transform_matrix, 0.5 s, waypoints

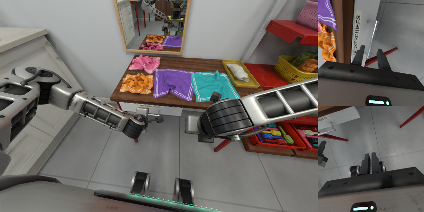R 321 -102 792, 35 1 -94, 2 -100 0, 6. L 428 124 688, 71 2 -70, -70 -2 -71, 35. Base. Head 8 50. Camera 116 11 1160, 64 9 -77, 14 -99 0
right matrix: 0.938 0.018 0.346 0.321 0.016 -1.000 0.007 -0.102 0.346 -0.001 -0.938 0.792; gripper: 0.006
left matrix: 0.027 -0.704 0.710 0.428 -1.000 -0.019 0.019 0.124 0.000 -0.710 -0.704 0.688; gripper: 0.035
base: 0.000 0.000 0.000
head: 0.140 0.874

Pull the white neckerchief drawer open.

right matrix: 0.938 0.017 0.346 0.321 0.016 -1.000 0.007 -0.102 0.346 -0.001 -0.938 0.792; gripper: 0.009
left matrix: 0.027 -0.704 0.710 0.467 -1.000 -0.020 0.019 0.124 0.001 -0.710 -0.704 0.652
head: 0.139 0.873
